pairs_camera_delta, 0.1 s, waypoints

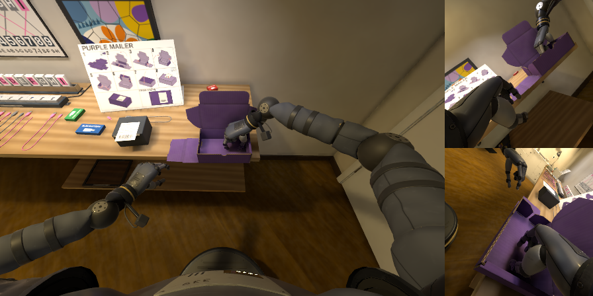R 47 -1 694, 0 61 79, -100 0 0, 19, tips 15 23 124, 15 71 125, 7 44 75, -10 40 66, -22 39 60. L -215 99 620, 25 10 96, -35 94 -1, 20, tips 15 -22 125, 15 -71 126, 6 -43 74, -10 -40 66, -22 -39 60. Base. Head 0 52. Camera 1362, 0 -62 -79

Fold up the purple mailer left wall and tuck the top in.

R: position x=+2 y=+13 z=+14 rotation rx=-0.3 ry=+0.3 rz=-0.1 grip=+15 thumb thumb_x=+0 thumb_y=-8 thumb_z=+1 index index_x=-2 index_y=+14 index_z=+1 middle middle_x=+0 middle_y=+0 middle_z=+0 ring ring_x=+0 ring_y=+0 ring_z=+0 little little_x=+0 little_y=+0 little_z=+0 | L: position x=+8 y=+27 z=+48 rotation rx=+6.7 ry=+0.1 rz=-3.8 grip=-1 thumb thumb_x=+0 thumb_y=+0 thumb_z=+0 index index_x=+0 index_y=+0 index_z=+0 middle middle_x=+0 middle_y=+0 middle_z=+0 ring ring_x=+0 ring_y=+0 ring_z=-1 little little_x=+0 little_y=+0 little_z=+0 | base forward=+0 left=+0 turn_left=+0.0 | head pan=-0.1 tilt=+0.0
